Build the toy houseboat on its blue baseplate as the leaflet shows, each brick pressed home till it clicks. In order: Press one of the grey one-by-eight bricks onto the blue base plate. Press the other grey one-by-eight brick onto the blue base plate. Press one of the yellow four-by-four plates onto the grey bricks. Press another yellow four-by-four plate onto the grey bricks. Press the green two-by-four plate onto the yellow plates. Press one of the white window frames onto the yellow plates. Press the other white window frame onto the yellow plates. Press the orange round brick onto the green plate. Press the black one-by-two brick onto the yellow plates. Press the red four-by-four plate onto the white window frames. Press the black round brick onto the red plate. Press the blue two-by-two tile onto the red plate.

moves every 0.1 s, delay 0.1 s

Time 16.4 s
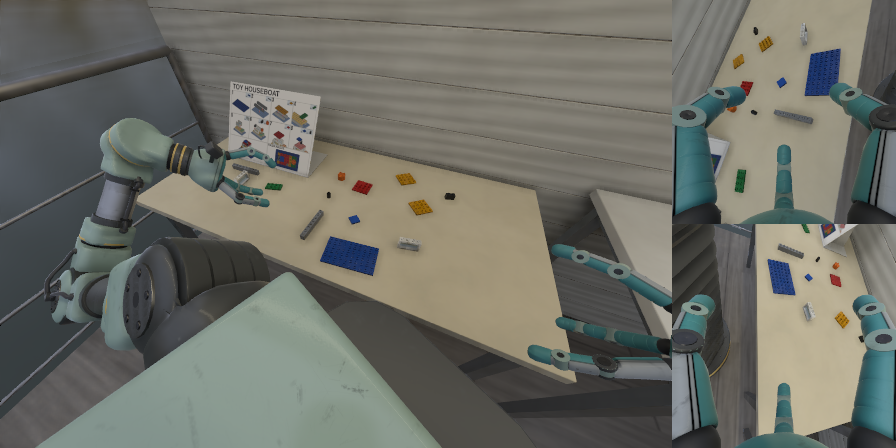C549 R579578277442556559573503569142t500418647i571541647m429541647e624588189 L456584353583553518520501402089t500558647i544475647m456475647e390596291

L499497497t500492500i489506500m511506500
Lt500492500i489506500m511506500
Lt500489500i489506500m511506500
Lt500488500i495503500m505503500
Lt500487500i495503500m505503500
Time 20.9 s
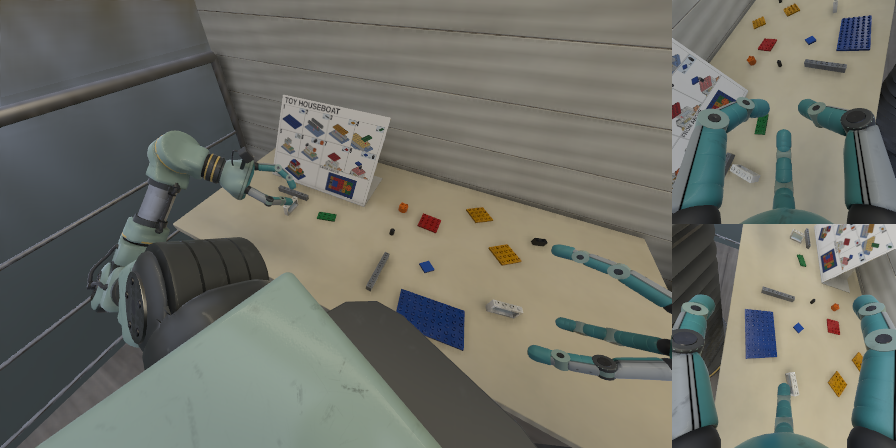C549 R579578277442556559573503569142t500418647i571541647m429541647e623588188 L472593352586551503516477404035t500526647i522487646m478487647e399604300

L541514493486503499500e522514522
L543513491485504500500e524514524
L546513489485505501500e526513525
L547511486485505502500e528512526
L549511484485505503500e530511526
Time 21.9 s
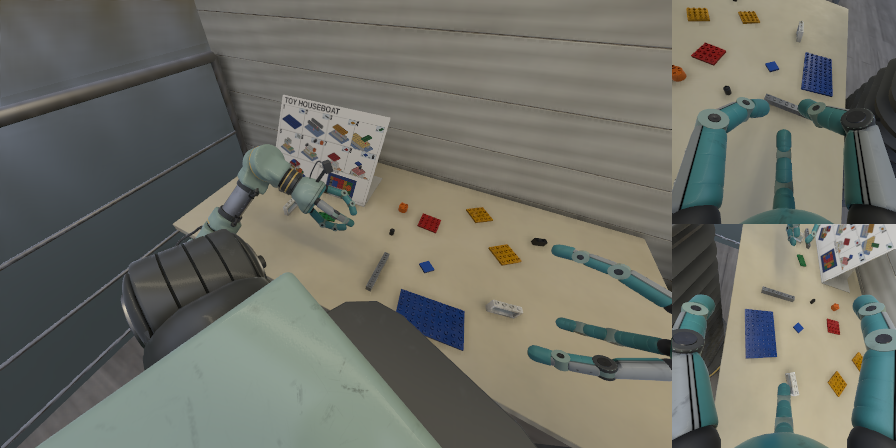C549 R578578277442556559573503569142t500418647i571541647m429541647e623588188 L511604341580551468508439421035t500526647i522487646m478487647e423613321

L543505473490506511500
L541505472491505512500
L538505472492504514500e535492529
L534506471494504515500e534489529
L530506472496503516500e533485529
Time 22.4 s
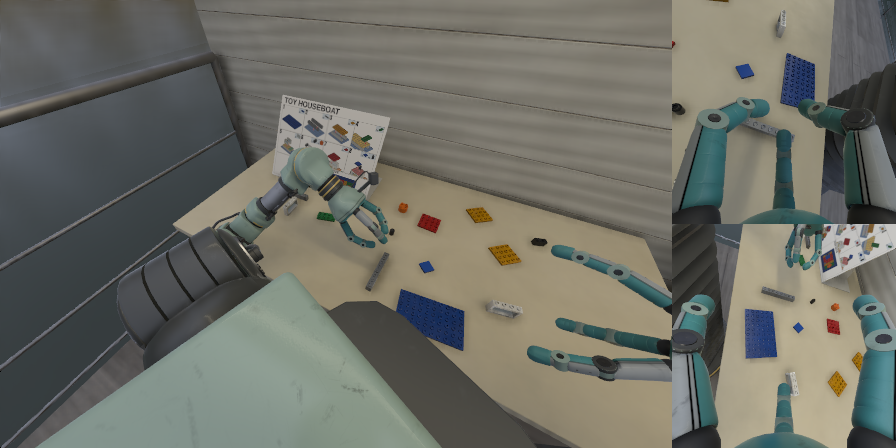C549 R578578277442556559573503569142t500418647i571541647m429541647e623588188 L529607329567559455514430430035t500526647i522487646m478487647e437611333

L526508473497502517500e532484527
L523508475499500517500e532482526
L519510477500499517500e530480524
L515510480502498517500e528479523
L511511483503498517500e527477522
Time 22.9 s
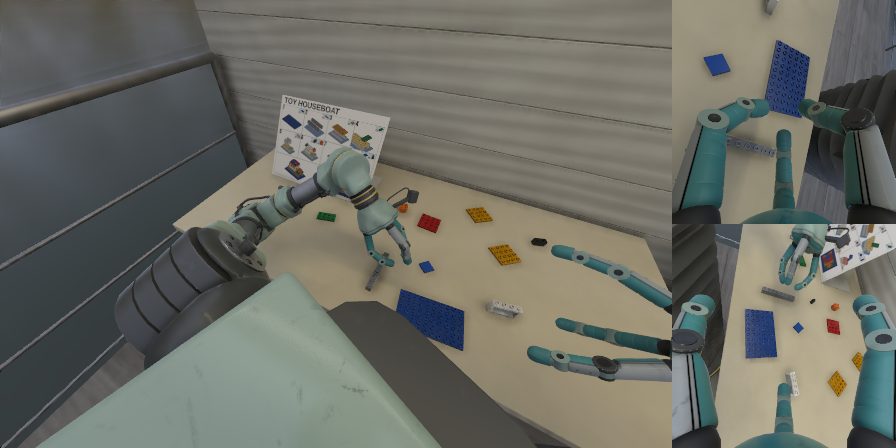C549 R578578277442556559573503569142t500418647i571541647m429541647e623588188 L538611319552571451528432432035t500526647i522487646m478487647e448605342

L507512486504497517500e525475521
L504513489505495517500e523474519
L501513493506494517500e521473518
L499513496507493516500e520473516
L496513499508493515500e518472515
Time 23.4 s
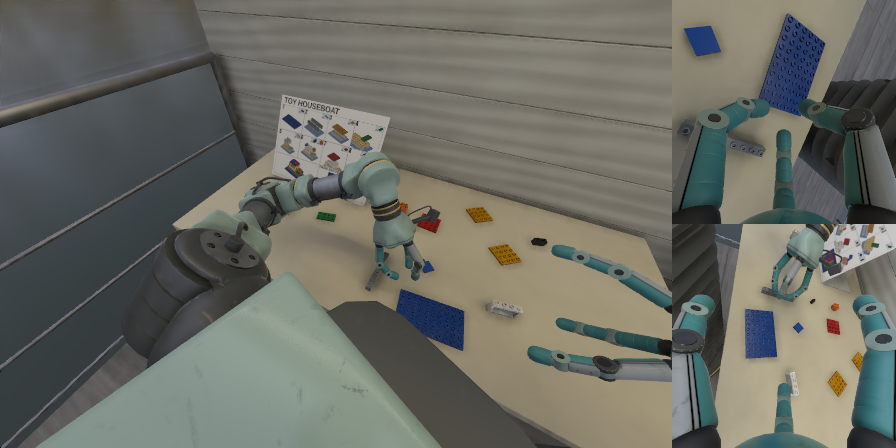C549 R578578277442556559573503569142t500418647i571541647m429541647e623588188 L541617314534584458548446431035t500526647i522487646m478487647e457594351

L494512502509492514500e515474513
L493512505509491513500e513474512
L491511507509491512500e512475510
L490510508509491511500e511475509
L489509510509491511500e510477508
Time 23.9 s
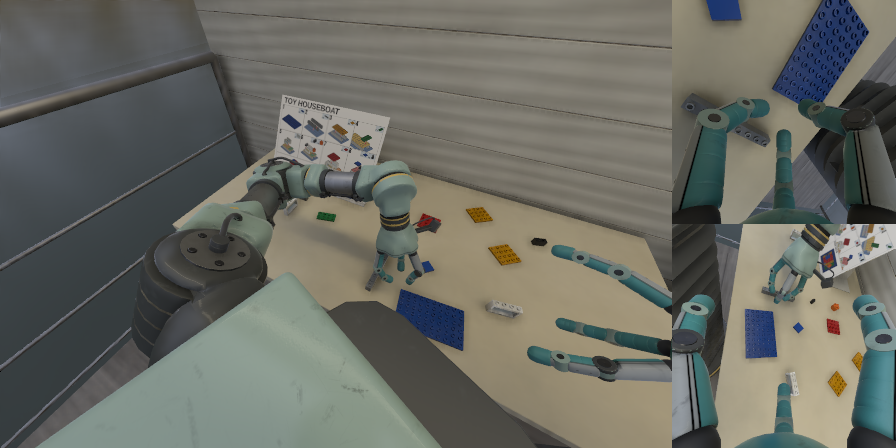C549 R578578277442556559573503569142t500418647i571541647m429541647e623588188 L539623315519594472565466432035t500526647i522487646m478487647e463583357

L489508511509491510500e510477507
L489507512509491509500e507478507
L489506512509491507500e505479506
L489504512508492506500e503481505
L489503511507493506500e504483504
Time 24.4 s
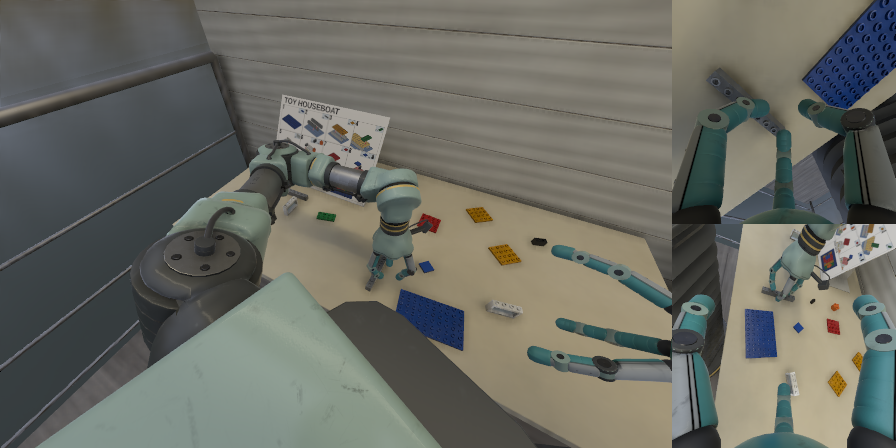C549 R578578277442556559573503569142t500418647i571541647m429541647e623588188 L534628321508599487577485438035t500526647i522487646m478487647e466573360

L490503511507493505500e504485503
L491502510506494504500e502486503
L492502509505495503500e501489502
L493501507504496503500e503492501
L495500505503497502500e502494501
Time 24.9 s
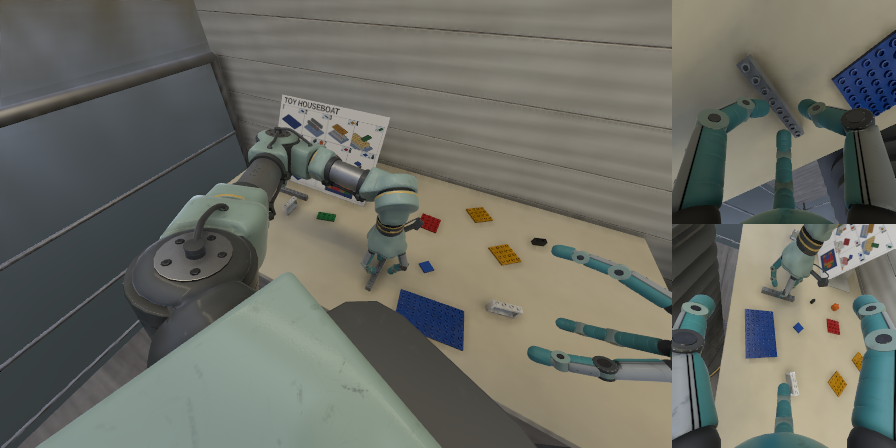C549 R578578277442556559573503569142t500418647i571541647m429541647e623588188 L530629326502600496584496445035t500526647i522487646m478487647e467567361

L496499503503497502500
L498499502
hold
hold
L499499499
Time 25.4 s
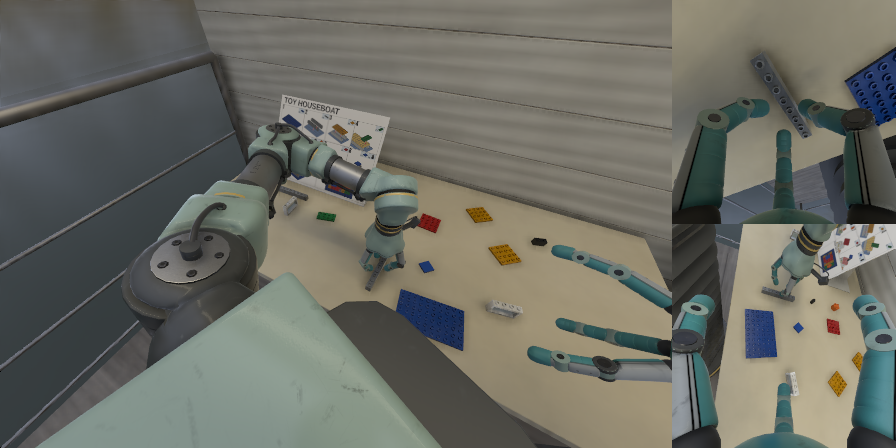C549 R578578277442556559573503569142t500418647i571541647m429541647e623588188 L529630328500600500586500448035t500526647i522487646m478487647e467565361

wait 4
L499499500
hold
hold
hold
L499507499
L499515499
L499520499
L500518499
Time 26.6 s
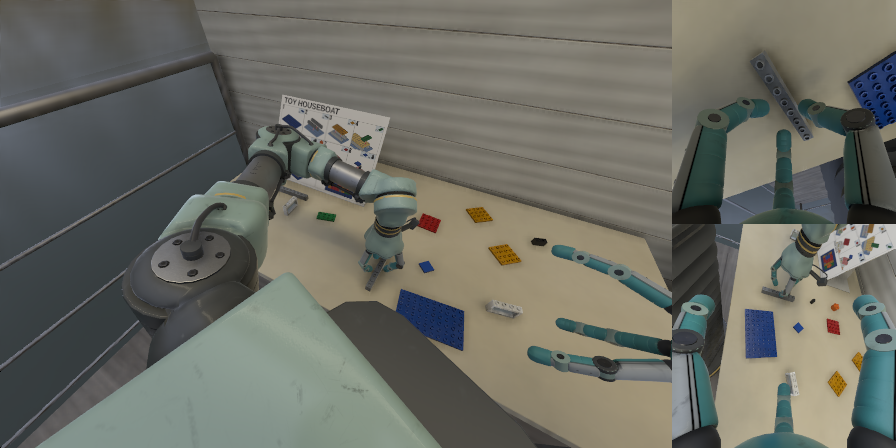C549 R578578277442556559573503569142t500418647i571541647m429541647e623588188 L528632328500600500586500448035t500526647i522487646m478487647e467566361

L500512499
hold
hold
Lt500496500i497502500m504502500
Lt500488500i490506500m511506500
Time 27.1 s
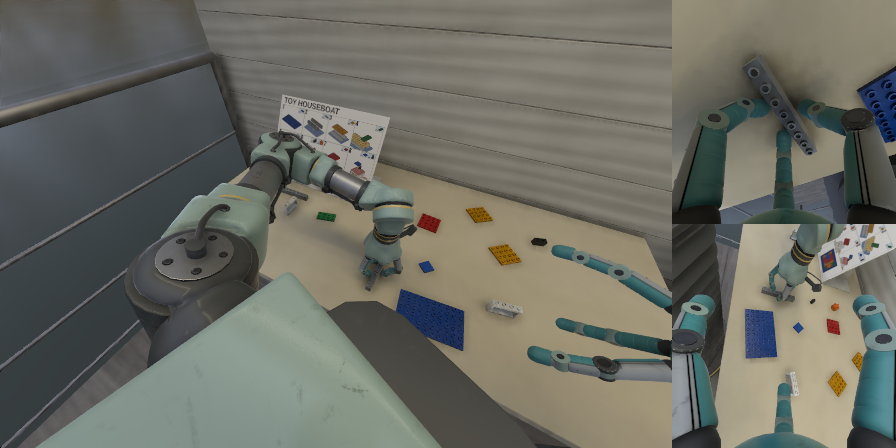C549 R578578277442556559573503569142t500418647i571541647m429541647e623588188 L528637328500600500586500448035t500526647i522487646m478487647e467569361

Lt500488500m511506500
Lt500495500i491505500m505503500
Lt500501499i495504500m499501499
Lt500492497i495505497m508506496
Lt500483492i486510490m518512489
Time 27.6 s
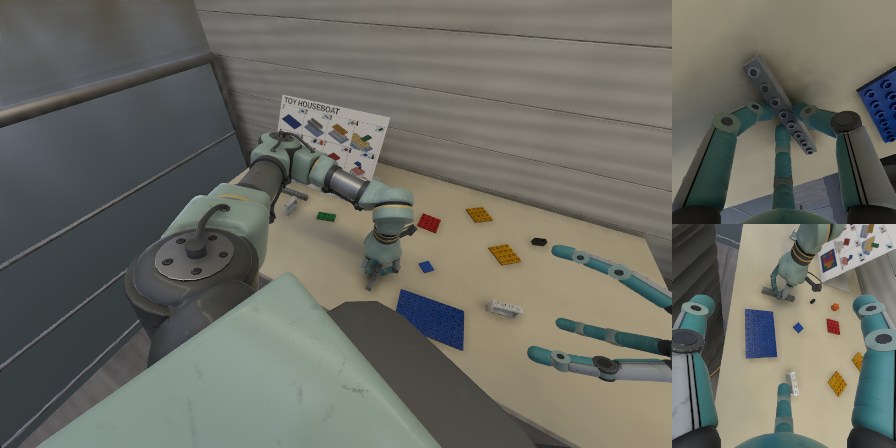C549 R578578277442556559573503569142t500418647i571541647m429541647e623588188 L528637328500600500586500448020t500520648i513491648m485490647e467569361

Lt500475487i478515483m526516482
Lt500474485i478517482m523517482
Li482515485m518517485
Lt500475486i481515485m518517484
L499496499
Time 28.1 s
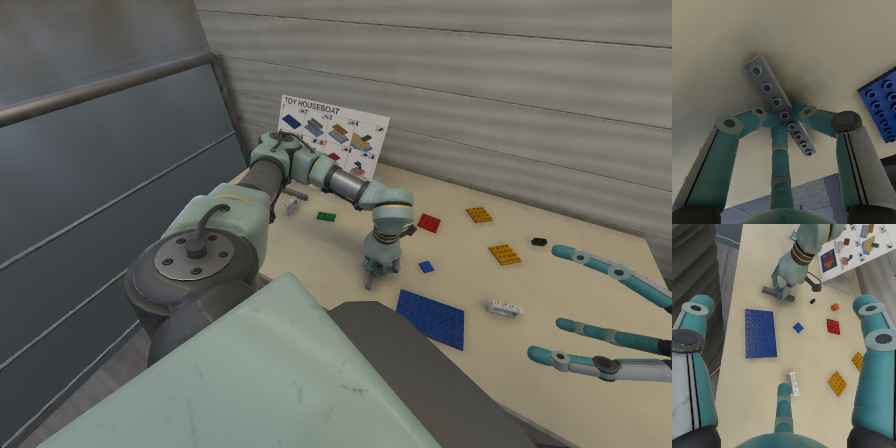C549 R578578277442556559573503569142t500418647i571541647m429541647e623588188 L528637328500600500586500448009t500517647i507492643m496492643e467569361

L499492499
L499486499
L500483500
L500486500
hold
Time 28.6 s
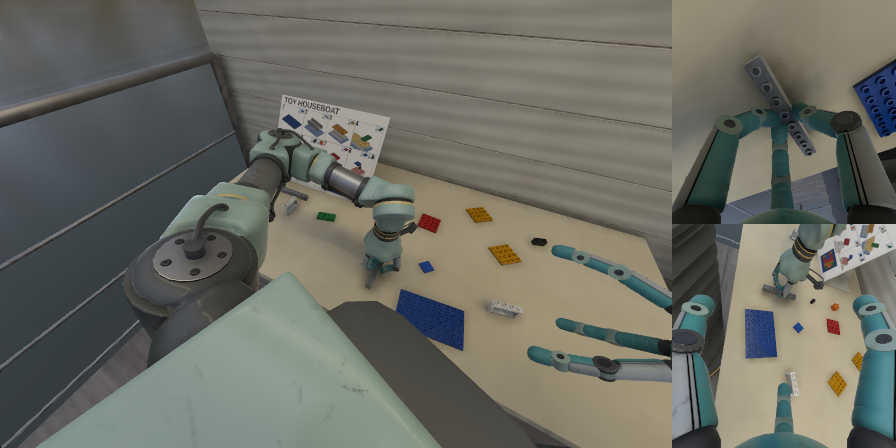C549 R578578277442556559573503569142t500418647i571541647m429541647e623588188 L528633328500600500586500448009t500517647i507492643m496492643e467567361

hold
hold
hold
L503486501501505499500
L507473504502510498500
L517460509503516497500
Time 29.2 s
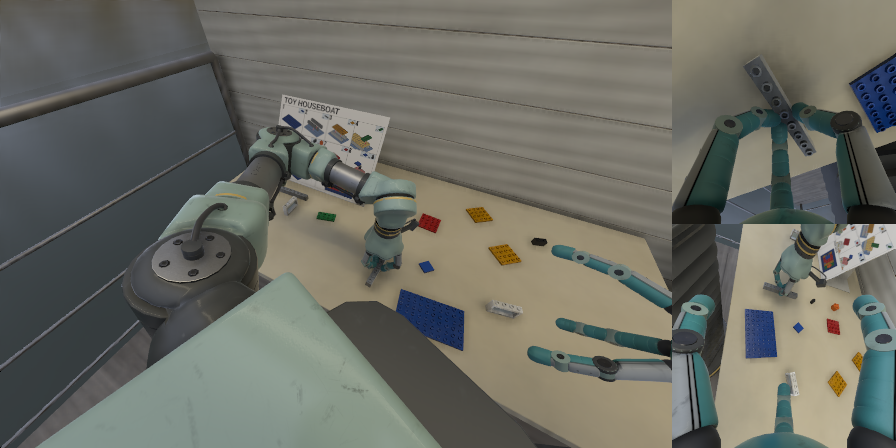C549 R578578277442556559573503569142t500418647i571541647m429541647e623588188 L529630328500600501584500446009t500517647i507492643m496492643e467564361

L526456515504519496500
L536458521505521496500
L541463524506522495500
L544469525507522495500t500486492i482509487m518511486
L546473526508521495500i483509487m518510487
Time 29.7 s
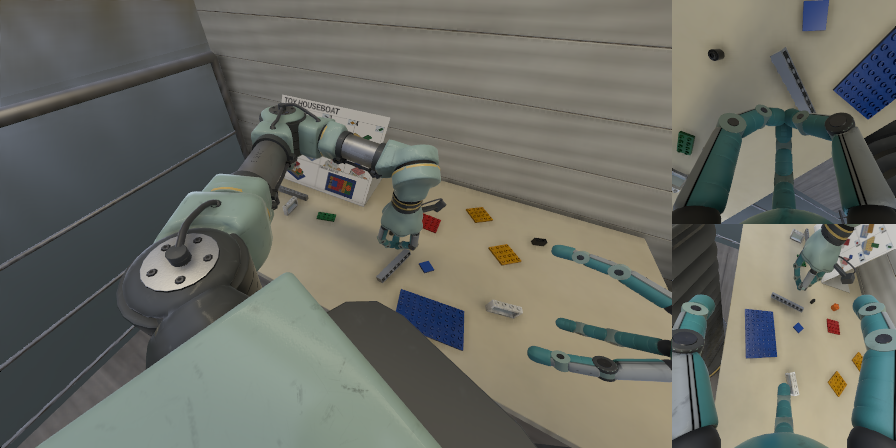C549 R578578277442556559573503569142t500418647i571541647m429541647e623588188 L542614336507600506566500425000t500507643i506498642m496497642e475553362

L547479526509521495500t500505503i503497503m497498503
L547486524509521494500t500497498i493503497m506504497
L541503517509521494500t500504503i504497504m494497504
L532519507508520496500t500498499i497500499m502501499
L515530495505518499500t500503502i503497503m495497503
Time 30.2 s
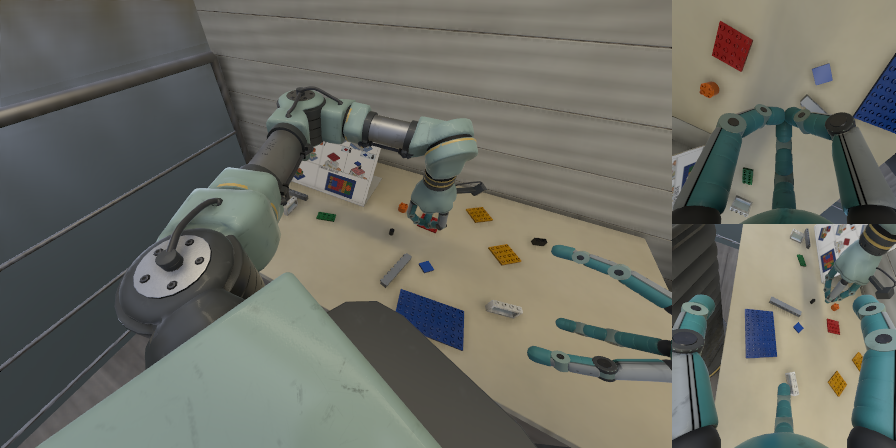C549 R578578277442556559573503569142t500418647i571541647m429541647e623588188 L560608346517598513542505410000t500509644i508497644m494497644e484548361

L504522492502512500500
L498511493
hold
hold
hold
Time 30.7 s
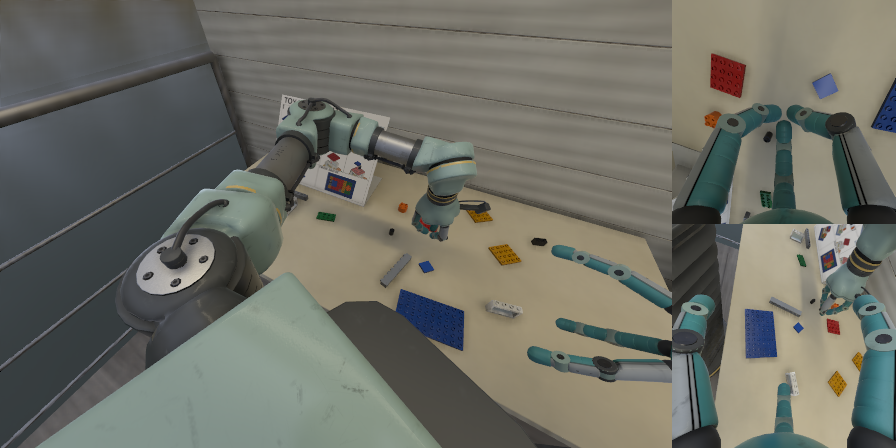C549 R578578277442556559573503569142t500418647i571541647m429541647e623588188 L564616344520597514527509404008t500512646i510494647m490494647e487553360

hold
Lt500515505i513492504m487493504
Lt500543506i542476505m458476505
Lt500572495i566462494m440465497
Lt500574480i570460478m436463484
Lt500552477i548472476m453473479
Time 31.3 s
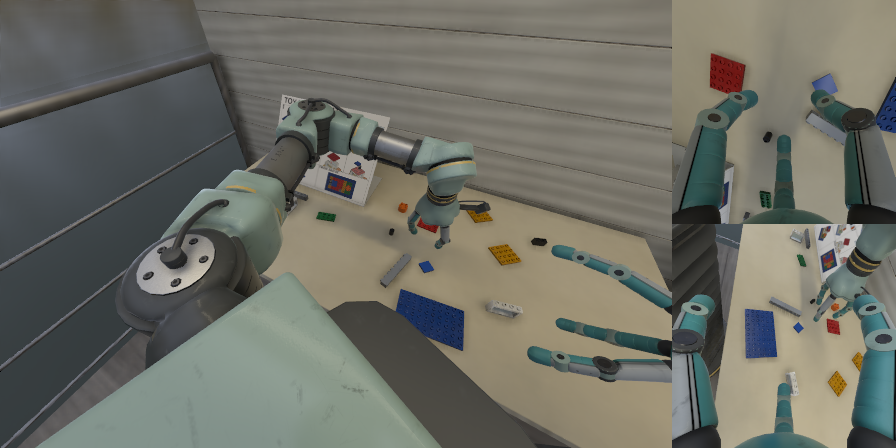C549 R578578277442556559573503569142t500418647i571541647m429541647e623588188 L564616344520597514527509404092t500555652i547473653m454474653e487553360

Lt500527482i525485482m471483480
hold
hold
hold
hold
